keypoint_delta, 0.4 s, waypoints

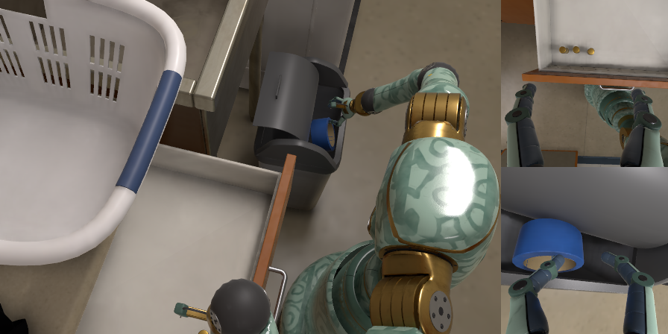R 236 1331 851, -52 80 30, -4 -38 92, 33, tips 0 -24 96, 0 20 97. L -43 792 148, -20 98 6, 26 0 97, 83, tips 0 50 96, 0 -49 97. Camera 1819, 1 89 45, 100 -1 0

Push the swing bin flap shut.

R509484494500499506501503496t500503501i500499500 L500500500500500500500500500
